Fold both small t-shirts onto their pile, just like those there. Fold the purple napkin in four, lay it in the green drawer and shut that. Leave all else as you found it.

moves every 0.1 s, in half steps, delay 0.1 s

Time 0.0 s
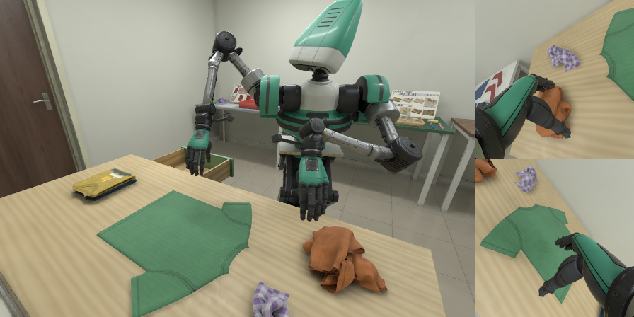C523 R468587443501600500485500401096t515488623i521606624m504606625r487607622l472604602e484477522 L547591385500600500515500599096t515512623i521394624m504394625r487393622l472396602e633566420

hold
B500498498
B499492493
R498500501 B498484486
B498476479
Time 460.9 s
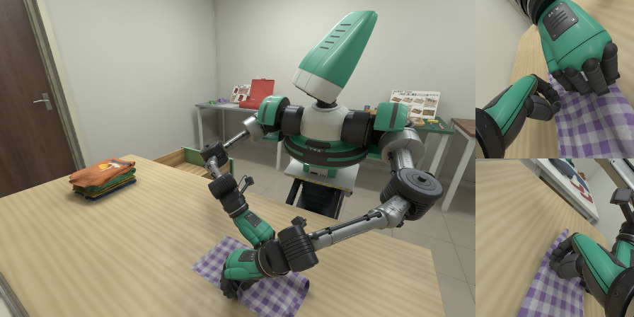C523 R517618366506600496582493443000t515545622i520557625m504555624r487552622l473554610e475583460 L502619342494600503587507452000t516457622i521442625m504442625r487446621l472444609e600567361

R500472500501500502500 L500472500499500498500t501489496
R500472500 L498472501499500498500
R500474500501500502500 L500474500499500498500
R502476499 L501476502m500505498
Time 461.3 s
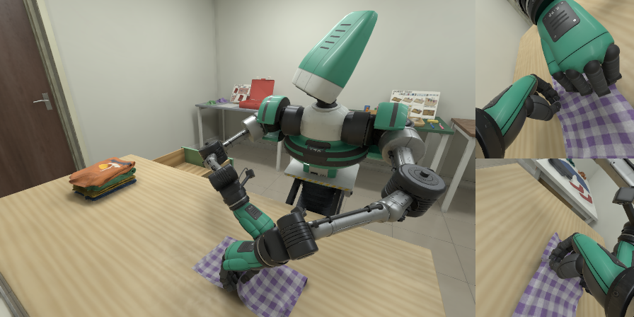C523 R517613366505600497582494443000t516545622i521557625m504555624r487551622l473554610e474581459 L502613342495600503587505452000t516457622i521442625m504442625r487447621l472445609e600565361

R503480501501500502500 L500478500499500498500e498482497
R501482502 L500482500
R500488500 Li499510496
hold
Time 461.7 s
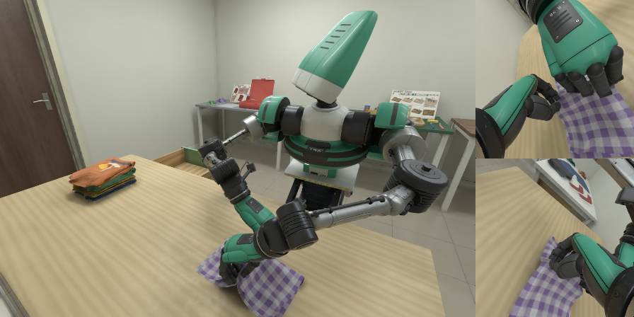C523 R517608366503600497582496443000t516545622i521557625m504555624r487551622l473554610e474579458 L502608342496600502588504452000t516457622i521442625m504442625r487447621l472445609e600561360

R500500500
Li500510497
hold
hold
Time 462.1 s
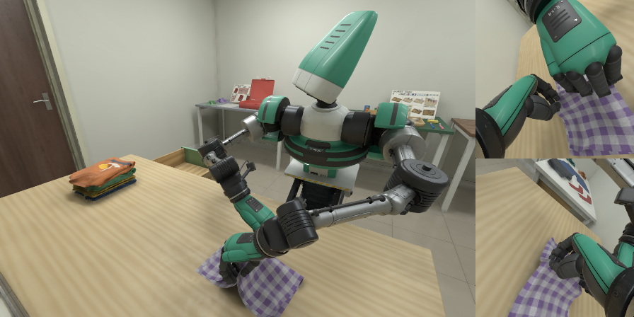C523 R517608366504600497582496443000t516545622i521557625m504555624r487551622l473554610e474579458 L502608342496600502588504452000t516457622i521442625m504442625r487447621l472445609e600561360

Rt501511496 Lm500506498r500501500l501501500
R500498500 L500498500t501488495i499510496
R500490500 L500490500
R500480500501500502500l500499500 L500480500499500498500
R503472501 L501472502
R503468501 L501468502
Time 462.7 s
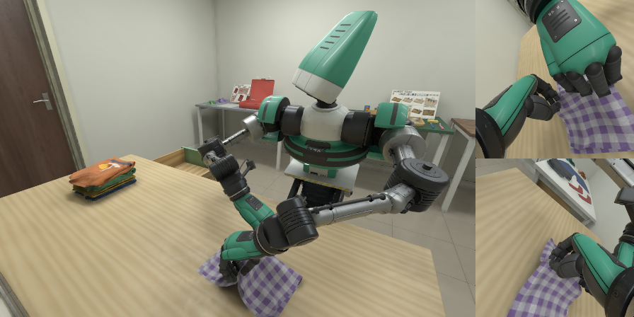C523 R517606366503600498582496443000t516545622i521557625m504555624r487551622l473554610e474578457 L502606342497600502588504452000t516457622i520442625m504442625r487448621l473446609e599560360

R500464500 L500464500499500498500
R500464500503500501500 L500462500
R500462500 L500460500
R500458500501500502500 L500458500499500498500
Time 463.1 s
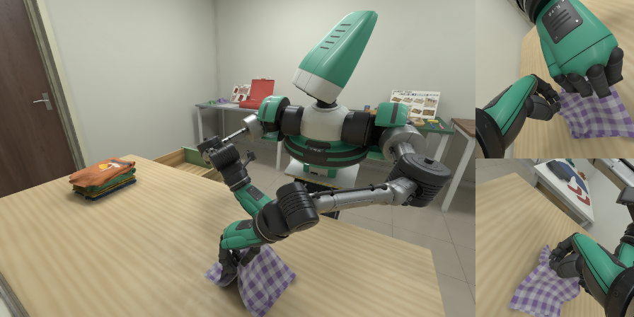C523 R517598366502600498582497443000t516545622i521557625m504555624r487551622l473553610e473575456 L502599342498600501588503452000t516457622i520442625m504442625r487448621l473446609e599557360

R500458500 L501460502
R503458501501500502500 L499460503
R503460501 L498460501499500498500
R500462500 L500460500e492472502
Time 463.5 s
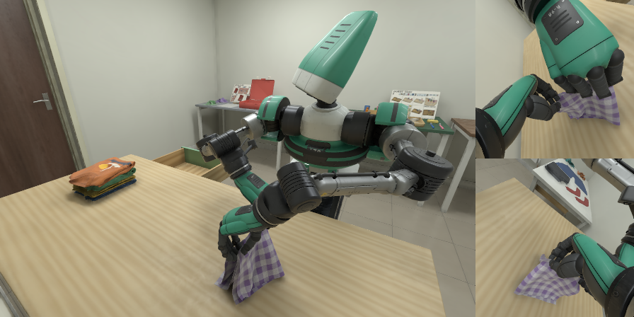C523 R517590366501600499582498443000t516545622i521557625m504555624r487551622l473553610e473571453 L502590342499600501588502452000t516457622i520442625m504442625r487448621l473446609e598553360

R500464500 L500464500499500498500
R501466502501500502500 L502468499
R501472502 L500472500
R500476500 L500476500
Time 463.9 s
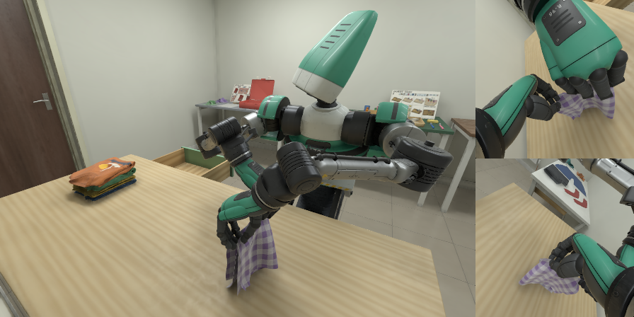C523 R517582366501600500582499443000t516545622i521557625m504555624r487551622l473553610e473568451 L502582342500600500588500452000t516457622i520442625m504442625r487448621l473446609e597548360

R500486500 L501486502
hold
hold
hold
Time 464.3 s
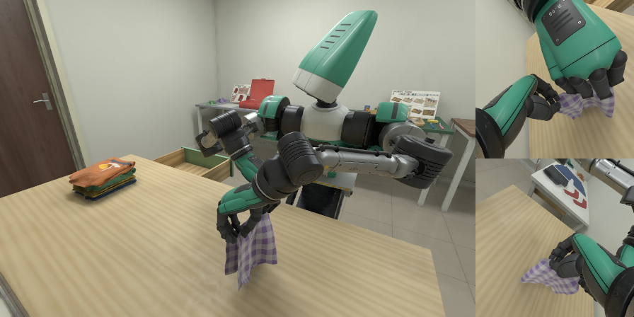C523 R517579366500600500582500443000t516545622i521557625m504555624r487551622l473553610e473566450 L502579342500600500588500452000t516457622i520442625m504442625r487448621l473446609e596547361

hold
hold
hold
hold
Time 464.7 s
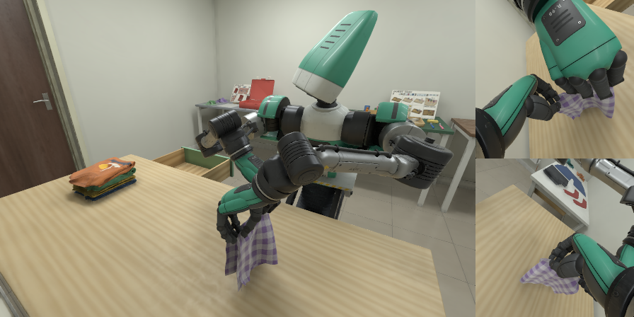C523 R517579366500600500582500443000t516545622i521557625m504555624r487551622l473553610e473566450 L502579342500600500588500452000t516457622i520442625m504442625r487448621l473446609e596547361

B499499500
B496497500
B492493500
B487489500
L498496505 B483485500
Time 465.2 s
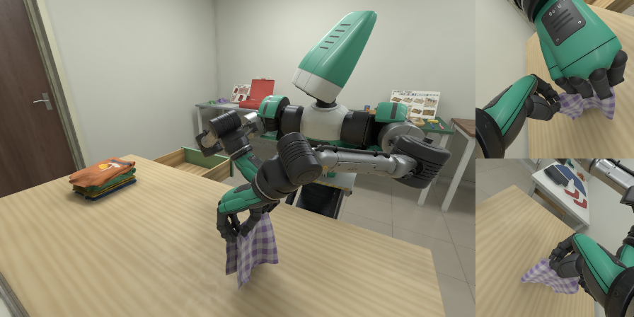C523 R517579368500600500582500443000t516545622i521557625m504555624r487551622l473553610e473566452 L502580344500600501588500452000t516457622i520442625m504442625r487448621l473446609e596547363

R500498504 B479481500
B476478500
B472475500
B468471500
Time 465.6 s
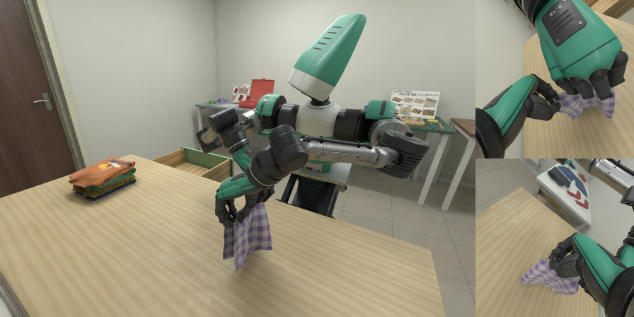C523 R515579380500600500582500443000t516545622i521557625m504555624r487551622l473553610e471566464 L500579356500600500588500452000t516457622i520442625m504442625r487448621l473446609e594547375

B465468501
B462466501
B460465500
B458463500
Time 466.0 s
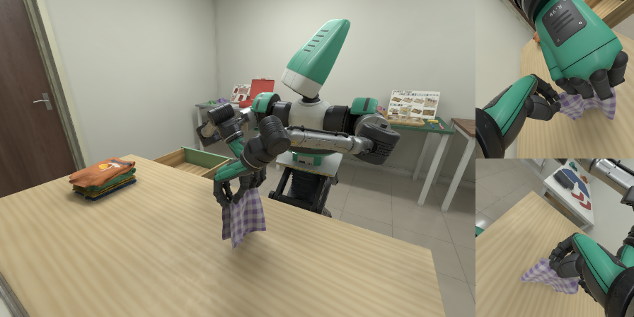C523 R512579400500600500582500443000t516545622i521557625m504555624r487551622l473553610e468566484 L497579376500600500588500452000t516457622i520442625m504442625r487448621l473446609e591547394

B456461500
B454459500
B454459500
B454458500
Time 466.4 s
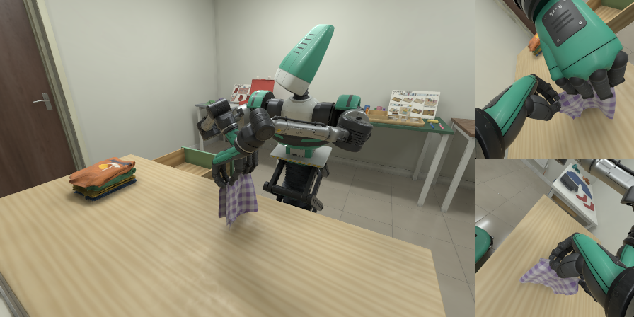C523 R508579425500600500582500443000t516545622i521557625m504555624r487551622l473553610e464566509 L493579401500600500588500452000t516457622i520442625m504442625r487448621l473446609e587547419

B453458500
B453459501
B455460501
B456460500
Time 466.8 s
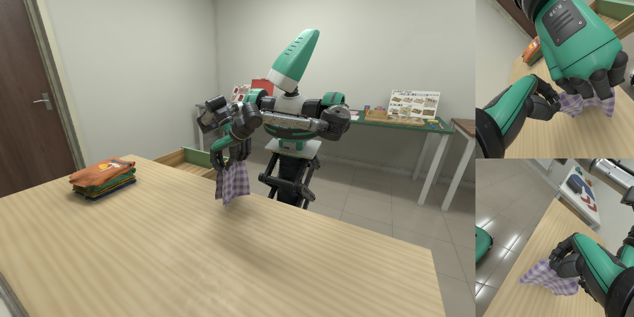C523 R503579452500600500582500443000t516545622i521557625m504555624r487551622l473553610e460566535 L489579428500600500588500452000t516457622i520442625m504442625r487448621l473446609e583547446

B457462500
B459464500
B462466500
B465468500
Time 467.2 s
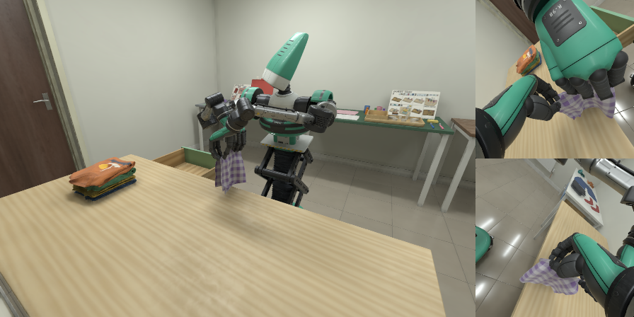C523 R500579476500600500582499443000t516545622i521557625m504555624r487551622l473553610e456566560 L485579452500600500588500452000t516457622i520442625m504442625r487448621l473446609e579547471

B468471500
B471474500
B475478500
B479481500
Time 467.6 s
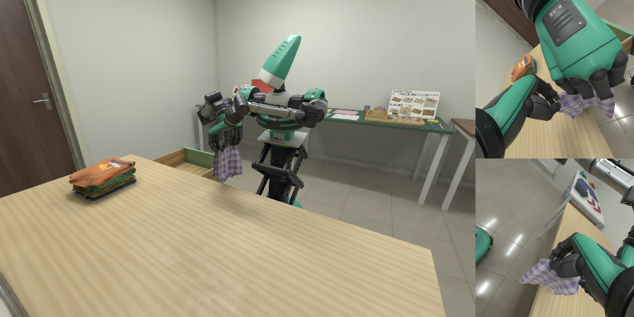C523 R496579495500600500582499443000t516545622i521557625m504555624r487551622l473553610e453566579 L482579471500600500588500452000t516457622i520442625m504442625r487448621l473446609e576547490

B482484500
B486488501
B491492500
hold
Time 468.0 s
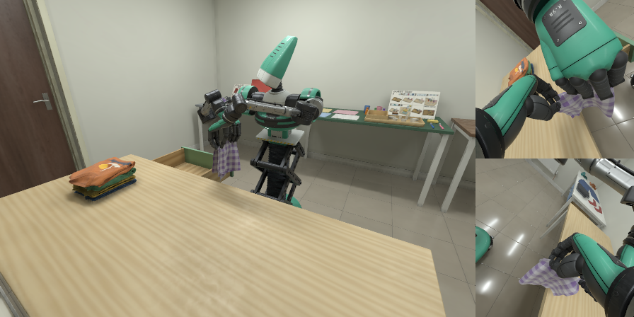C523 R495579506500600500582499443000t516545622i521557625m504555624r487551622l473553610e451566589 L480579482500600500588500452000t516457622i520442625m504442625r487448621l473446609e574547500

B499497500
B499492500
B498484500
B498476500
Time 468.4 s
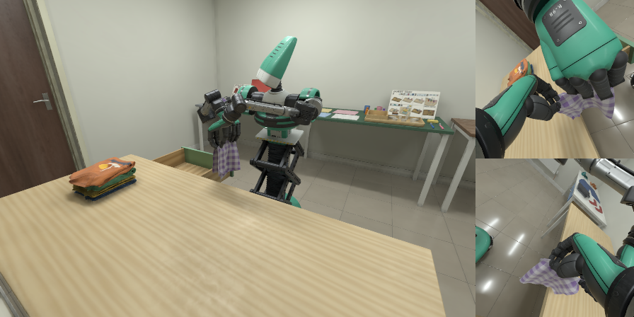C523 R494579507500600500582500443000t516545622i521557625m504555624r487551622l473553610e449566592 L479580483500600501588501452000t516457622i520442625m504442625r487448621l473446609e573547503

B497469500
B496462501
B495456501
B495451500
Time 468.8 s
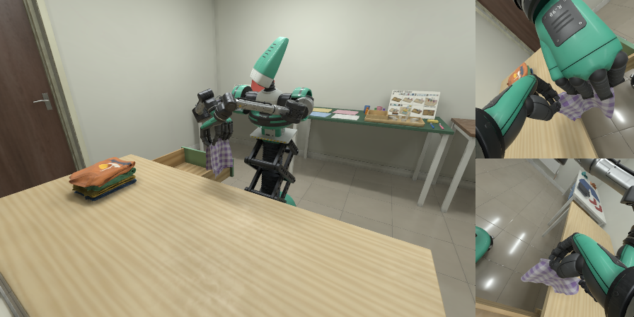C523 R483579516500600500582500443000t516545622i521557625m504555624r487551622l473553610e439566600 L469579492500600500588500452000t516457622i520442625m504442625r487448621l473446609e563547511

B494446500
B494442500
B494440500
B494439500
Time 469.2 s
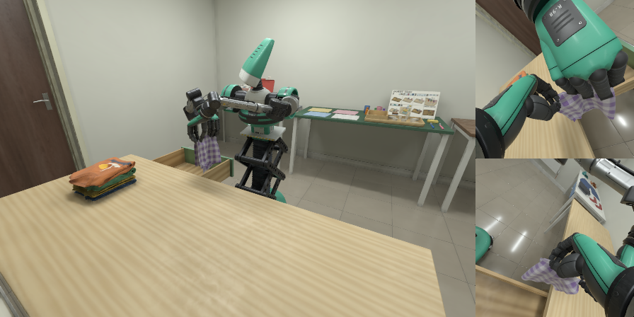C523 R465579530500600500582500443000t516545622i521557625m504555624r487551622l473553610e421566614 L451579506500600500588500452000t516457622i520442625m504442625r487448621l473446609e545547525

B494439501
B494439501
B494441500
B494444500
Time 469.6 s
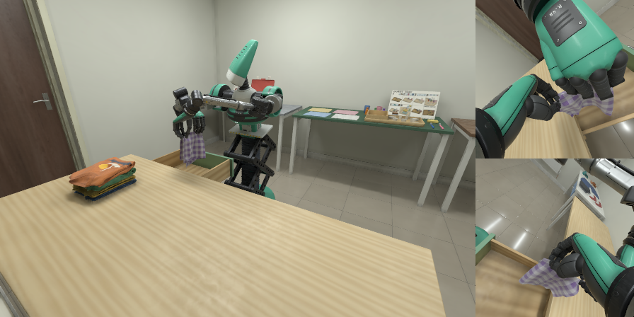C523 R444579546500600500582500443000t516545622i521557625m504555624r487551622l473553610e400566630 L430579522500600500588500452000t516457622i520442625m504442625r487448621l473446609e524547542

B494449500
B495454500
B496460500
B497466501
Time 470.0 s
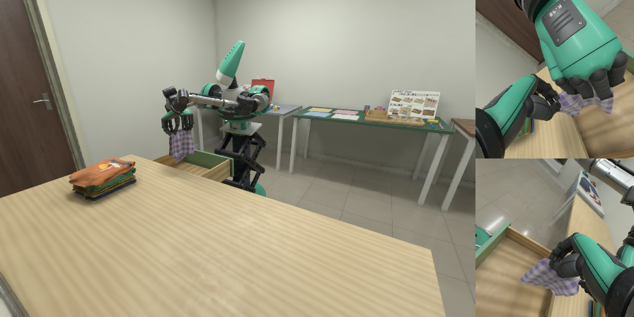C523 R426579561500600500582499443000t516545622i521557625m504555624r487551622l473553610e382566644 L412579537500600500588500452000t516457622i520442625m504442625r487448621l473446609e506547556

B497473500
B498481500
B499489500
hold
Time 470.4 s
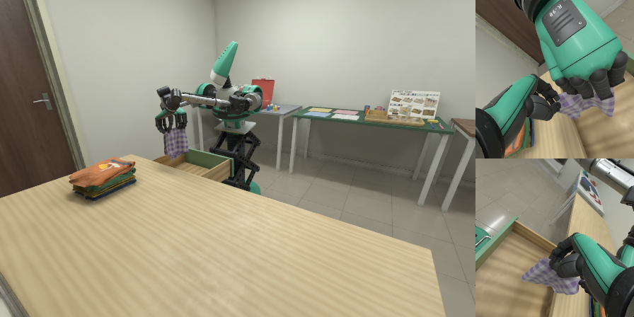C523 R417579568501600500582499443000t516545622i521557625m504555624r487551622l473553610e373566652 L402579544500600500588500453000t516457622i520442625m504442625r487448621l473446609e497547563

hold
hold
hold
hold
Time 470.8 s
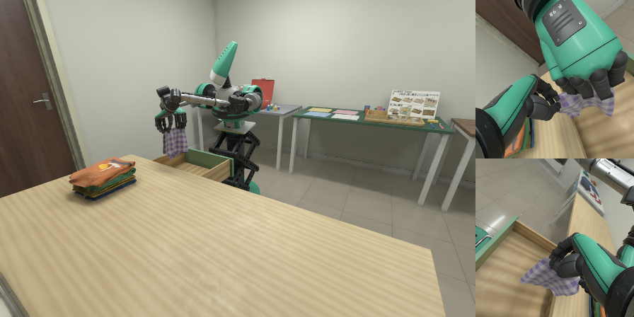C523 R417579568500600500582500443000t516545622i521557625m504555624r487551622l473553610e372566652 L402579544500600500588500453000t516457622i520442625m504442625r487448621l473446609e496547564

hold
hold
hold
hold
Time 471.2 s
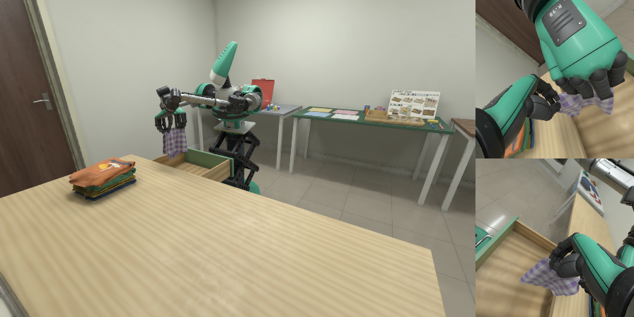C523 R416579569500600500582500443000t516545622i521557625m504555624r487551622l473553610e372566652 L402579545500600500588500453000t516457622i520442625m504442625r487448621l473446609e496547564

hold
hold
hold
hold
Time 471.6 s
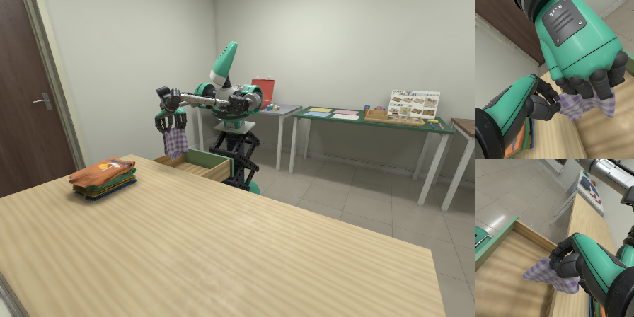C523 R416579569500600500582500443000t516545622i521557625m504555624r487551622l473553610e372566652 L402579545500600500588500453000t516457622i520442625m504442625r487448621l473446609e496547564

hold
hold
hold
hold
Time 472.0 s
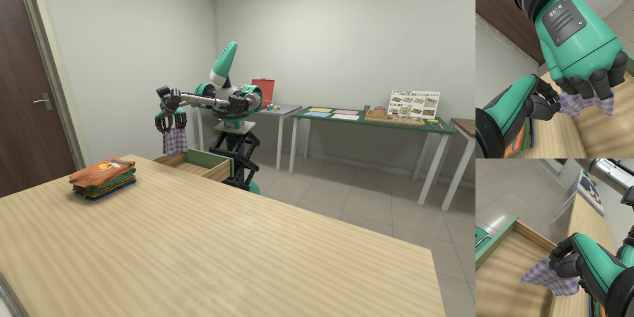C523 R416579568500600500582500443000t516545622i521557625m504555624r487551622l473553610e372566652 L402579545500600500588500453000t516457622i520442625m504442625r487448621l473446609e496547564

hold
hold
hold
hold
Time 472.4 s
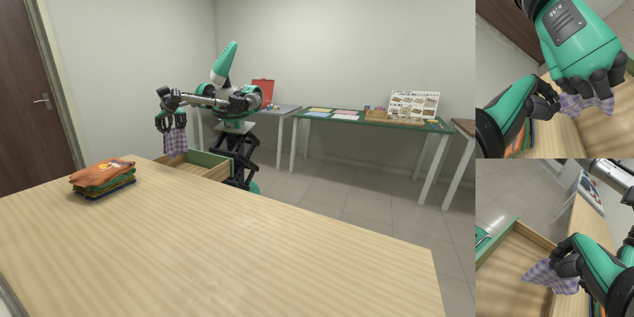C523 R416579568500600500582500443000t516545622i521557625m504555624r487551622l473553610e372566652 L402579545500600500588500453000t516457622i520442625m504442625r487448621l473446609e496547564

hold
hold
hold
hold
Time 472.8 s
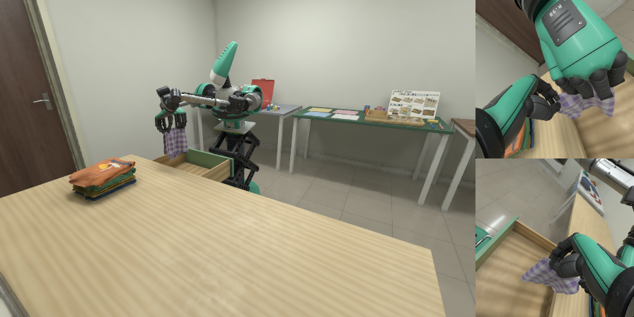C523 R416579568500600500582500443000t516545622i521557625m504555624r487551622l473553610e372566652 L402579545500600500588500453000t516457622i520442625m504442625r487448621l473446609e496547564

hold
hold
hold
hold
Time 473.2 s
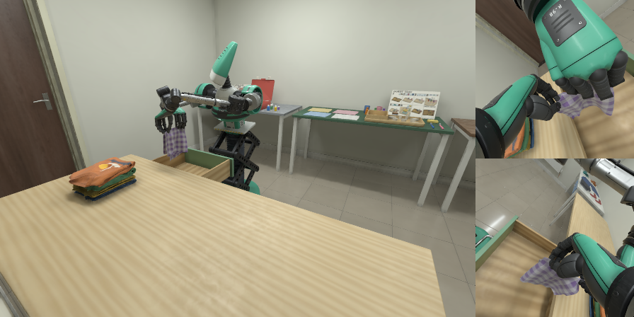C523 R416579568500600500582500443000t516545622i521557625m504555624r487551622l473553610e372566652 L402579545500600500588500453000t516457622i520442625m504442625r487448621l473446609e496547564

hold
hold
hold
hold
hold
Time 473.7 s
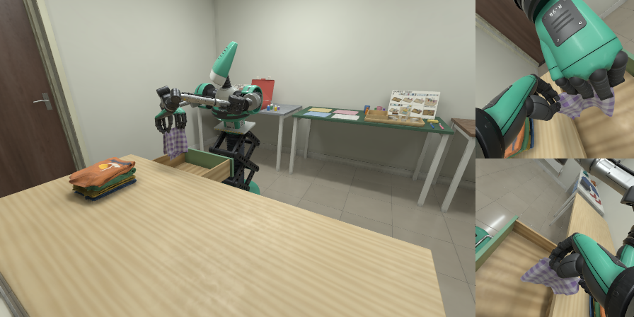C523 R416579568500600500582500443000t516545622i521557625m504555624r487551622l473553610e372566652 L402579545500600500588500453000t516457622i520442625m504442625r487448621l473446609e496547564

hold
R513504502 L513504502
R525510504 L524510502
R532512505 L533512502
R534514504 L534512504
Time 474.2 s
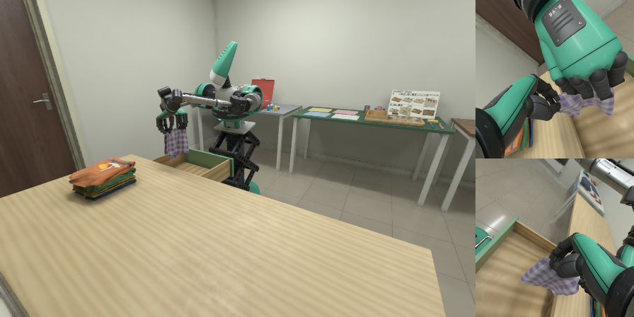C523 R419580569500600500582500443000t516545622i521557625m504555624r487551622l473553610e372567652 L404580545500600500588500453000t516457622i520442625m504442625r487448621l473446609e499548562

R534516504 L534516504
R534518504 L534518504
R537518504 L537518504
R537520504 L537520504
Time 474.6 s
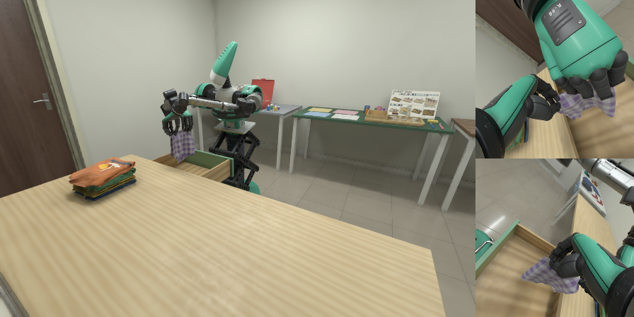C523 R426584570500600500582500443000t516545622i521557625m504555624r487551622l473553610e374569651 L412584545500600500588500453000t516457622i520442625m504442625r487448621l473446609e508551559

R539522504 L538522502
R538526502 L538524502500502500500
R538528502 L538526502
R537528500 L537528500e537508497
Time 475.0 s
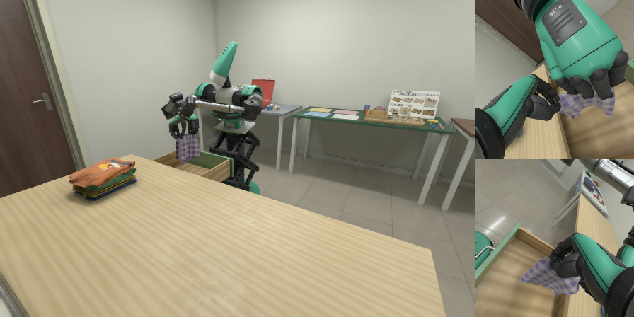C523 R434589570500600500582500443000t516545622i521557625m504555624r487551622l473553610e375572650 L420589546499600500588500452000t516457622i520442625m504442625r487448621l473446609e517555557

R536530498 L533530498
R532530496500502500500 L532530496
R529534495 L531534494
R529534491 L529534491
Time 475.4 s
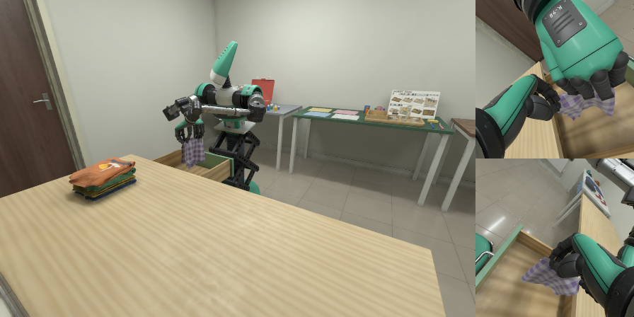C523 R442595570500600500582500443000t516545622i521557625m504555624r487551622l473553610e378575648 L427595546499600500588500452000t516457622i520442625m504442625r487448621l473446609e525557557

R525536488 L525538488
R524540486 L524540486
R526544485500500500500 L525544484
R526548485 L525546484
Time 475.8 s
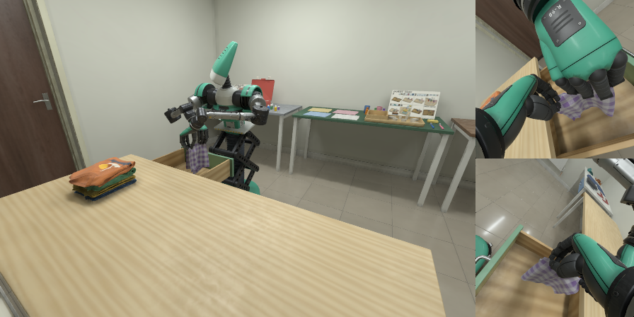C523 R448603567500600500582500443000t516545622i521557625m504555624r487551622l473553610e382578646 L433604543500600500588500452000t516457622i520442625m504442625r487448621l473446609e530561558

R523548487 L524548486
R519550489 L519548489e510512501
R514548492e508514498 L512546493
R505546497 L507544496499500498500
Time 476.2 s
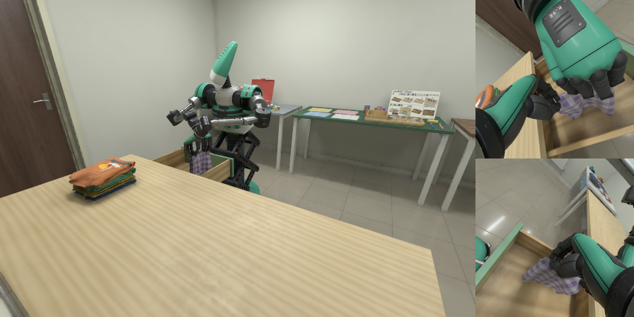C523 R453614564500600500582500443000t516545622i521557625m504555624r487551622l473553610e386583644 L438614540500600500588500452000t516457622i520442625m504442625r487448621l473446609e534565559

R493542504 L495542503
R482540513496500497500 L482540513498500497500
R473534517 L471534518
R468526520498500497500 L468526520498500497500
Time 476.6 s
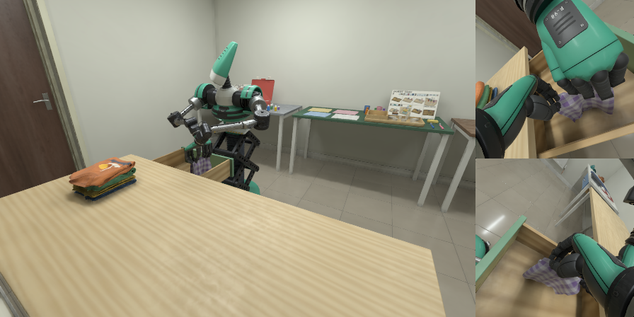C523 R452624565501600499582499443000t516545622i521557625m504555624r487551622l473553610e385586647 L437624540501600499588499452000t516457622i520442625m504442625r487448621l473446609e532568559

R463520523 L464520525
R460516527499500498500 L459516525496500497500
R458516528498500497500 L458516528
R457518526 L459514525499500498500e463500503
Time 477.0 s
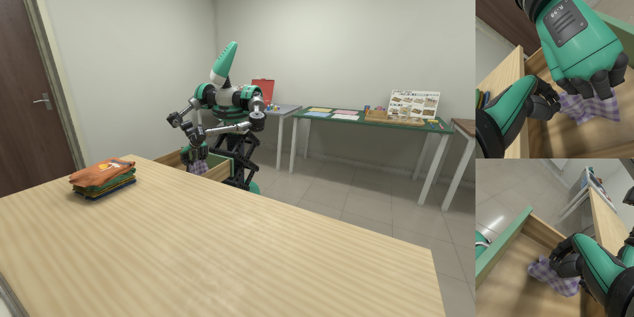C523 R444629570503600498582497443000t516545622i521557625m504555624r487551622l473553610e381588655 L429629545504600498587496452000t516457622i520442625m504442625r487448621l473446609e525570560

R459520525499500498500 L461518524499500498500
R463520523499500498500 L463520523498500497500
R465524524499500498500 L465524524
R464524522498500497500 L465522524497500499500
